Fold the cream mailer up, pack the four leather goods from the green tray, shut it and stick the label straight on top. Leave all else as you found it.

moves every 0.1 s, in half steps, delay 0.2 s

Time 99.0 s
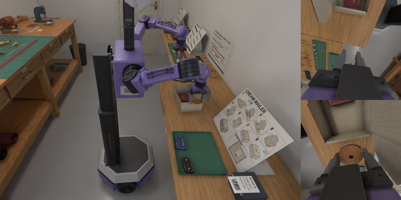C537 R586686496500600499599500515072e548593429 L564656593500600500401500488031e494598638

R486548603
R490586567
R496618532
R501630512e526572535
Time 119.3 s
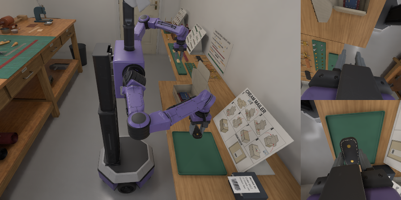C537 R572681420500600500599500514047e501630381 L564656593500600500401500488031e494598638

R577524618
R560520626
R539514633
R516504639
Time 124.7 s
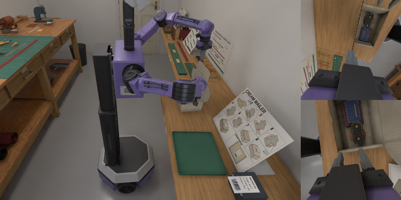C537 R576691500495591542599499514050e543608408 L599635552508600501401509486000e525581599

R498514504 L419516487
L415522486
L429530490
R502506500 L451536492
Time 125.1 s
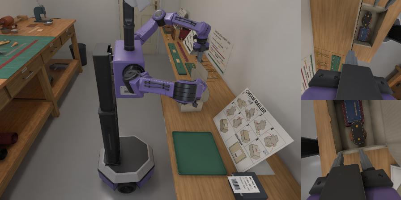C537 R576694500494591542599499514050e544609410 L593638552509600501401509486000e522580603

L460544493
L462560494
L462576494
L468586494e506522521
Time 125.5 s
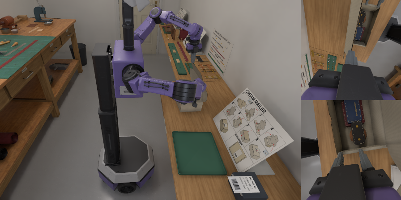C537 R576694501495591542599499514049e544609410 L582640550510600501402510486000e517578608

L476588495
R502504500500500500500 L490586497
L506582501
L522574502
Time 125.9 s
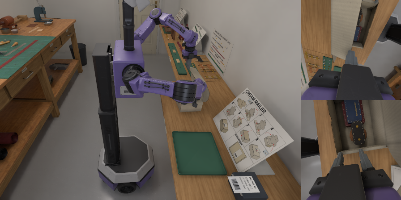C537 R576694501494590542599500515050e544610410 L576652549509600501401509486000e518581610

R504498496498500500497 L526560505
R514466483 L508516501
R526428469496500500495 L486466500e483488510
R537394454494500497500 L485420508e468476514
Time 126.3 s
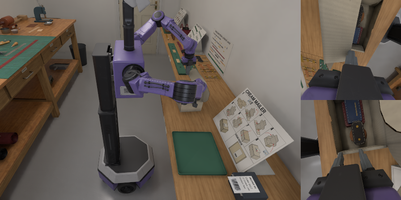C537 R576694500494590542599500515047e544610410 L578664549508600501401508486000e522585610

R544380447494500497494 L499396524498500500510
R552376452502500500500e469478474 L519402548492500501509
R559376460512500503494e474490477 L532424572481500504516
R570384470524498505500 L538458593471502509500
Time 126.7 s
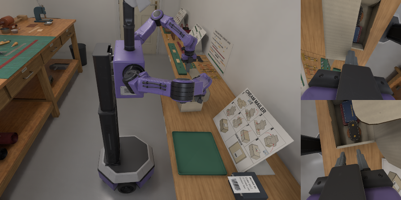C537 R581683495495591540599499514036e540605406 L577658550509600501401509486000e518582611

R581398477530498505500 L536486605463502510504
R597446479526498505500 L535516601459502507500
R603496480516500502500 L534538590458502501504
R580522483 L536556575456502497500
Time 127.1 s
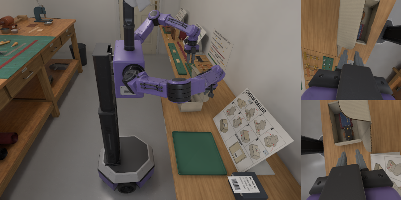C537 R590664489494588546599499515030e537604403 L581647561506599491401505486023e513586621

R548522489 L537566567454502495503
L535568560454500495500
L530564558457500493500
L521546543468500494500
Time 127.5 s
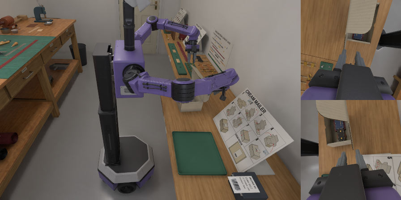C537 R605662486492584554599500515030e542606407 L588654576505593464401500487030e509599632

hold
L507510507
L502502500
R500500498
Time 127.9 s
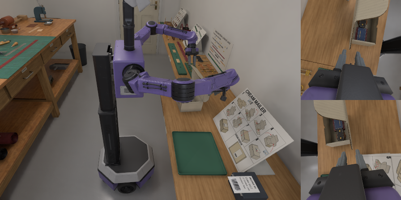C537 R606662486493584554599499515030e542607407 L592662584507584446401500487030e508608636

hold
hold
hold
R502500502
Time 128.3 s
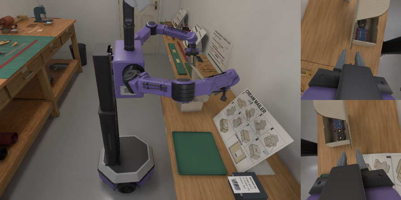C537 R606662485493584554599499515030e542607407 L592662584507584446401500487030e508608636

hold
hold
hold
R496520514 L502520486e508512499
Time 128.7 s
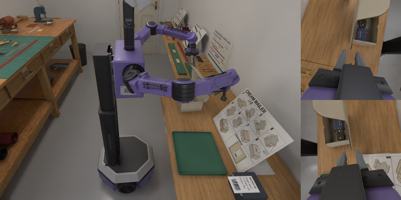C537 R606662486493584554599499515030e542607408 L592663584507584446401500487030e508608636

R495540526500502500500 L505540472
R492558537 L506560462500502500500
R493560540500504502500 L509560461500502500500
R495546528 L505544472
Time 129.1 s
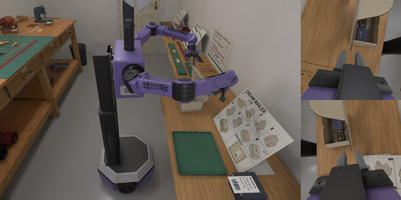C537 R606664487493584554599499515030e543607408 L592665582507584446401500487030e509610636

R496524516500502500500 L502524484
hold
hold
R500500500
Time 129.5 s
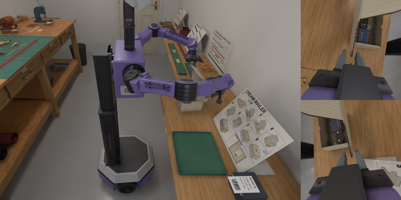C537 R605672492493584554599500513030e545609411 L594673577506584446401500488030e512611634

R502500500500500500470 L500500500500500500470
hold
R500500500
hold
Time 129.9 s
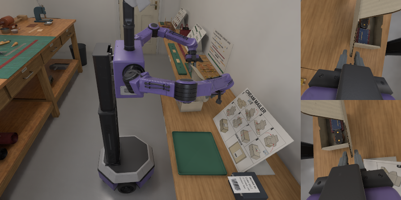C537 R605673493493584554599500513022e545609411 L593673577506584446401500488025e512612634

R498500500500502500500 L498500500500498500500
R490500499500516500500e486500482 L490500499500486500500
R482500498500530498500 L482500496500470500500
R474500499500540498500 L475500493500458498500
R470500501500544498500 L471500491500454498500
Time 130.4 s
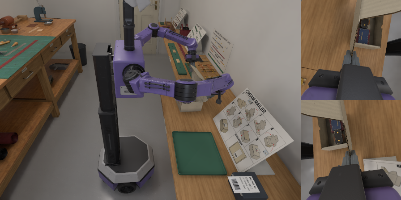C537 R605673493494584554599500511006e545609410 L593673577507584446401500486006e511611635

R470500503502546500500 L471500489500452498500
R471500507502546500500 L473500487498452498500
R473500509502546498500 L474500485498452498500
R470500513500546498500e478464496 L474500481498454498500
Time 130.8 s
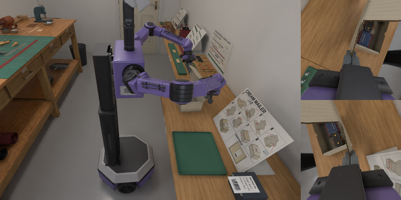C537 R601673492508584554599499488006e539606405 L589673576521584450407501463006e503610639

R472500515500546498500e481454504 L474500479498454498500e471492509
R472500515502546498500 L476500477498454498500e477490505
R474500517502546498500 L478500477498452498500e486486500
R474502517502546498500 L481500476498452498500e494480495
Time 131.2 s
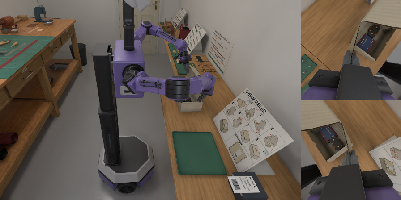C537 R596673493522583551593498463006e535601403 L585673574534583457420502440006e497609641

R476502519502546498500 L483500476498452500500e505476491
R478502520502546498500 L485502474500452500500
R480502520502546500500 L487502474500452498500
R484502520502546500500 L489502475500452498500
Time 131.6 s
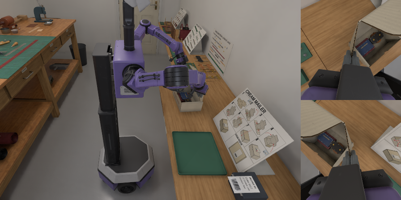C537 R592673496536582544580498440006e533590408 L581673571546583467439502421006e494606641

R496502522500548500500 L501502474498452498500
R509502525502548498500 L515502476498452498500
R523502531502548498500 L529502477498452498500
R530502534502546498500 L537502478498452498500
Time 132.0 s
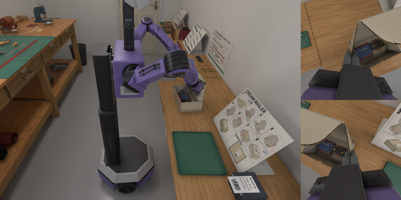C537 R589673499546582535562499422006e533580418 L579674567553582480462502408006e499601638

R532502534502546498500 L539502476498452498500
R530502534502546498500 L539502476498452498500e570470430
R532502534502546496500 L541502477496452498500
R533504532503544494500 L541504478497454494500
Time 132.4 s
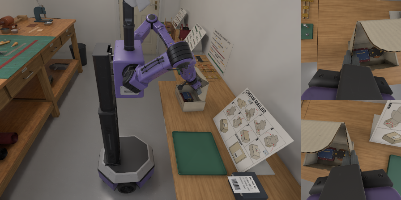C537 R593673503554581522539499408006e537577430 L584674563558581494488501401006e509593629

R527512525506532483500 L534512484500468482500
R520522514508518469500 L523522493504482468500
R513530506507506459500 L514530498505494456500
R512536501507500453500 L512536501505500452500
